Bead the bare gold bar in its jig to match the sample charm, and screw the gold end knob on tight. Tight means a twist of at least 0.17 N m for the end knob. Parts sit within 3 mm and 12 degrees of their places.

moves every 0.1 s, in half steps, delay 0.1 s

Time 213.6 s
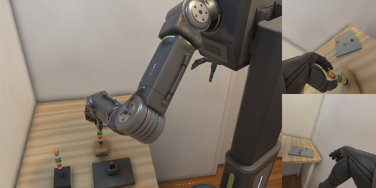C535 R563674532451586486425466556081t513490603i518589604m503590605r489590602l476588586e654631475 L452690463500600500538500407027t513480604i520441605m505440605r492466555l482467550e493617382

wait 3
L500498502
hold
hold
L500500502i500501500
Lt500495500i500505500m500504500
Li500505500
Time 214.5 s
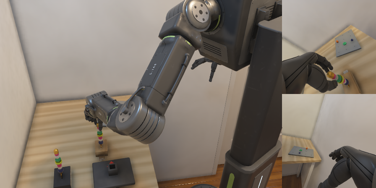C535 R563674532450586486425466556081t513490603i518589604m503590605r489590602l476588586e654631475 L452690463500600500538500407026t513480604i520442605m505441605r492466555l482467550e493617382

Li500506500m500504500
Lt500496500i500506500m500504500
Li500506500m500504500
Lt500496500m500504500
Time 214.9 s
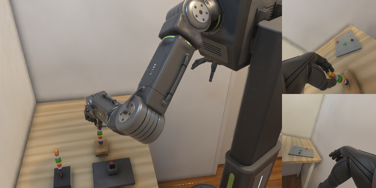C535 R563674532450586486425466556081t513490603i518589604m503590605r489590602l476588586e654631475 L452690464500600500538500407016t513475604i520448606m505445605r492466555l482467550e493617382

Lt499500500i500501499m500505500
Lt500501500m500505500
Lt502488496i498508498m500504498r500500499l500500499
Lt503477491i498512496m499507496r500500497l500500498
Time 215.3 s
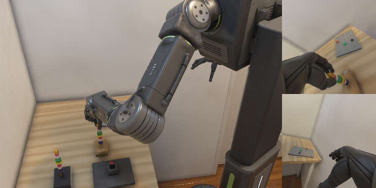C535 R563674532450586486425466556081t513490603i518589604m503590605r489590602l476588586e654631475 L452690464500600500538500407011t512475605i520451605m505451605r492466555l482467550e493617382

L502500502500524500500t502480493i498510497m499505497
L504500501500562498500t502479492i498511496m500509496r500500498l500500498e400418516
L498500498498598500500t502478490i497511495m500512493r500500498l500500498
L493500495498618500500t502475488i497513494m500514493r500500498
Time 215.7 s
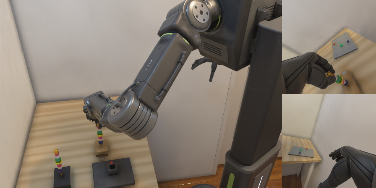C535 R564674532450586486425465556081t513490603i518589604m503590605r489590602l476588586e654631475 L453690464500600500522500402005t515470604i520454605m505450605r492466552l482467547e488614383

L490496496502602500500t500474486i496514493r500500498l501499498
L496494499504570499500t496474487i496514493r500500498
Lt493478488i497513493m499512493r499500498l500500498
Lt496483491i500513494m499509495r499499498l500500498
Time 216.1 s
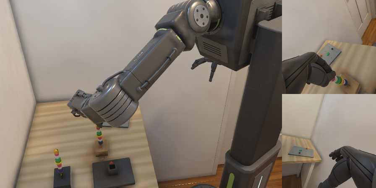C535 R563674533450586486425466556081t513490603i518589604m503590605r489590602l476588586e654631475 L452691463500600499476499403000t521462601i516455604m506453603r492466550l483466545e477608388

L496496499t496483491i498514494m498510495
Lt495485493i497513495m498509496r500499499l500499499
Lt494491496i502512496m499507497r500499499
L500498498t493494498r500499499
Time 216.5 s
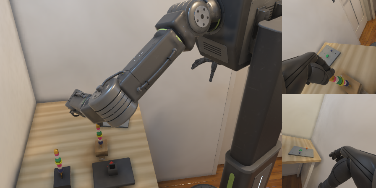C535 R563674533450586486425466556081t513490603i518589604m503590605r489590602l476588586e654631475 L452690464500600500470500405000t523457599i518455605m505456603r492465548l482465543e477609389

L508498501t491496499i499510497m499503499r500499499
L515498505t491500500i499508497m500501500r500499499
L525498508t490502502i499507498m500500501
L529496511t491503502i499506498m500499501
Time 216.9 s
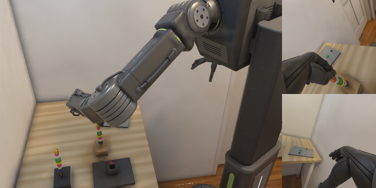C535 R563674532451586486425466556081t513490603i518589604m503590605r489590602l476588586e654631475 L453690464500600500469500405000t522460601i520455606m505456603r492464547l482465543e477609389

L525496508t491504502i499505499r500500502l500500501
Lt493506502i500498499m500498501r500502505l501501504
Lm500497501r500502508l501502506
hold
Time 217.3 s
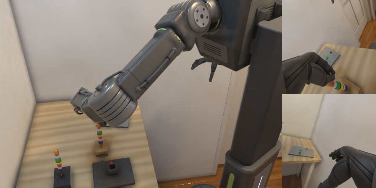C535 R563674532450586486425466556081t513490603i518589604m503590605r489590602l476588586e654631475 L456690465500600500470500405000t513467604i520456605m505454604r492465550l482466546e477608388

Ll500501503
hold
L502496500
L502488500
L500478500
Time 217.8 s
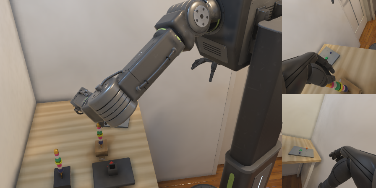C535 R563674532451586486425466556081t513490603i518589604m503590605r489590602l476588586e654631475 L456690465500600500470500405003t513468605i520453605m505452605r492466555l482467550e477608388

L494468499
L487464496
L477468490
L471478489
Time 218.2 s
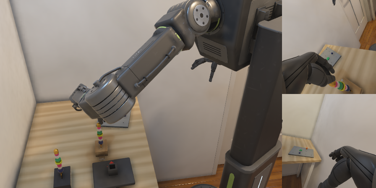C535 R563674532450586486425466556081t513490603i518589604m503590605r489590602l476588586e654631475 L455685465500600500470500405003t513468605i520453605m505452605r492466555l482467550e476605388

L477488490
hold
hold
hold
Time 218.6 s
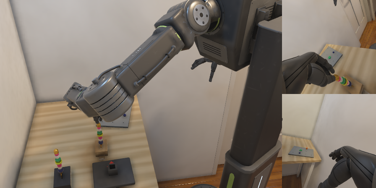C535 R563674532451586486425466556081t513490603i518589604m503590605r489590602l476588586e654631475 L452683463500600500469500405003t513468605i520453605m505452605r492466555l482467550e475603387

hold
Lt500501500i500499500m500499500
Lt500507500i500493500m500494500
Lt500512500i500488500m500489500
L500498502
hold
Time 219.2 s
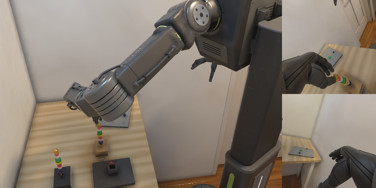C535 R563674532451586486425466556081t513490603i518589604m503590605r489590602l476588586e654631475 L451683463500600500470500405015t513474605i520447605m505447605r492466555l482467550e475603387

hold
hold
L502500498500474502500
L502500498498440502500
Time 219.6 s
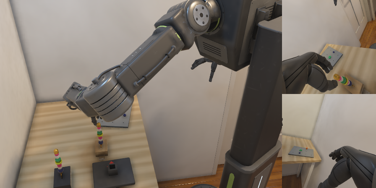C535 R563674532451586486425466556081t513490603i518589604m503590605r489590602l476588586e654631475 L451683464500600500470500405027t513480605i520441605m505441605r492466555l482467550e475603387

L504500499498410500500e507460473
L510498504502398498500e547512461
L507498505504400501500e594574459
L505510505504424503500e596590470
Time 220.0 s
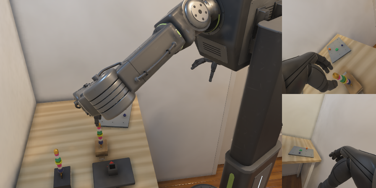C535 R563674532451586486425466556081t513490603i518589604m503590605r489590602l476588586e654631475 L452684463501600498512498401027t513480605i520441605m505441605r492466555l482467550e476599384

L500526500e571576490
L498536500502478502500e538550504
L500538502e519534509
L500528502e509520508
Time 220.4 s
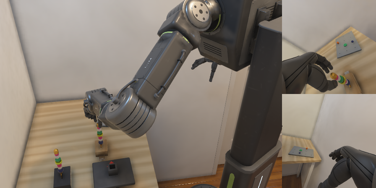C535 R564674532450586486425466556081t513490603i518589604m503590605r489590602l476588586e654631475 L452687463500600500537500407027t513480605i520441605m505441605r492466555l482467550e487611381

Le503510505
hold
hold
hold
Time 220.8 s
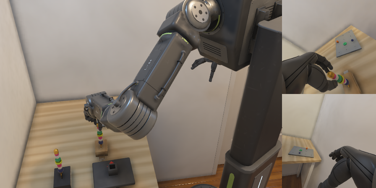C535 R563674532450586486425466556081t513490603i518589604m503590605r489590602l476588586e654631475 L452690463500600500538500407027t513480605i520441605m505441605r492466555l482467550e488613382

Lt500499500
Lt500493500i500506500m500506500
Lt500489500i500511500m500511500
Lt500495499i500502500m500502500
Lt501485496i499506498m500506498r500500498l500499499
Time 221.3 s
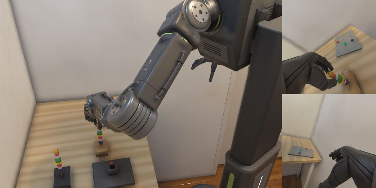C535 R563674532450586486425466556081t513490603i518589604m503590605r489590602l476588586e654631475 L452690463500600500538500407015t513475605i520446605m505447605r492466555l482467550e488613382

Lt500501500i500504500m500504500r500500501l500500501
Lt501493498i499506499m500505499r500500499l500500499
Lt502482493i498511497m500509496r500500498l500500498
Lt503473487i498512495m500511494l501500498
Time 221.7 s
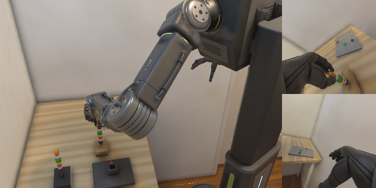C535 R563674532450586486425466556081t513490603i518589604m503590605r489590602l476588586e654631475 L452690463500600500538500407010t513472604i520449606m505450605r492466555l482467550e488613382

L502500502500518500500i498512495r500500498l501500498
L506500503500544500500t504475488i497513495m499512494r500500498l501500498
L502500500500568500500r500500498e383400543
L495500495498584502500t504476489m499513494r500500498l500500498
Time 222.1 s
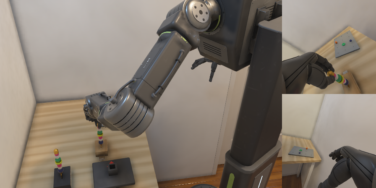C535 R563674532450586486425465556081t513490603i518589604m503590605r489590602l476588586e654631475 L452690464500600500531500405006t513469603i521450605m506450605r492466552l483467547e484610383

L493498493498598502500
L496496497500604500500r500500498l500500498
L502496502502582498500t499476488m499510495r500499498l500499498
L503496505505552497500t497477489m499508496
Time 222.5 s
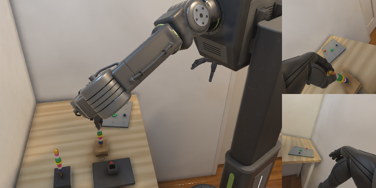C535 R563674533450586486425466556081t513490603i518589604m503590605r489590602l476588586e654631475 L451690463499600498484498401005t518469604i520449606m506453604r492466550l482467545e473602388

Lt495478490m499505497
Lt494480491m500504498r499499499l500499499
Lt493480491
Lt493481491
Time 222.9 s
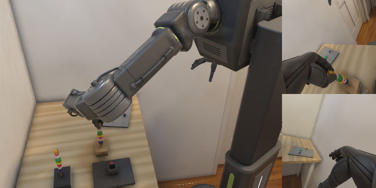C535 R563674532451586486425466556081t513490603i518589604m503590605r489590602l476588586e654631475 L451690463500600500463500407004t519468603i519449606m504454603r492465548l482466543e474606391

Lt495487495i499509497m500503499
Lt498496499i500503499m500501500
L502496500500498500500t500501500i500499500m500499500
L502498500500488500500t500501500
